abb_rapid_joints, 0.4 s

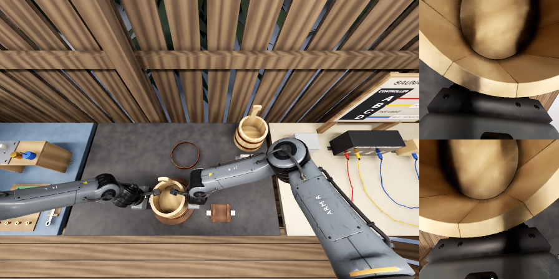R joints 67 -2 -123 89 -46 -22 -93, 281 85 866, -1 18 -98, 100 0 -1, 60. L joints 67 59 -125 110 -32 -20 -141, 281 274 866, 0 -19 -98, -100 0 0, 61. Torso joints 678. Base. Head 0 66. Camera 219 0 1708, 41 0 -91, 0 -100 0
T_ROB_R: MoveAbsJ [67.0,-2.1,-122.7,88.6,-46.4,-21.6,-93.1], vmax, fine, tool0;
T_ROB_R: g_MoveTo 60.5;
T_ROB_L: MoveAbsJ [67.0,58.9,-125.3,110.4,-31.5,-19.9,-141.0], vmax, fine, tool0;
T_ROB_L: g_MoveTo 60.9;
Set_torso [678.0];
Set_base [0.0,0.0,0.0];
Set_head [0.0,66.0];

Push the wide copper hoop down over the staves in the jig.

T_ROB_R: MoveAbsJ [67.0,-0.7,-123.1,89.9,-44.4,-22.2,-94.1], vmax, fine, tool0;
T_ROB_R: g_MoveTo 59.5;
T_ROB_L: MoveAbsJ [66.9,59.9,-125.3,109.9,-30.5,-18.1,-142.8], vmax, fine, tool0;
T_ROB_L: g_MoveTo 59.9;
Set_base [0.1,0.1,0.0];
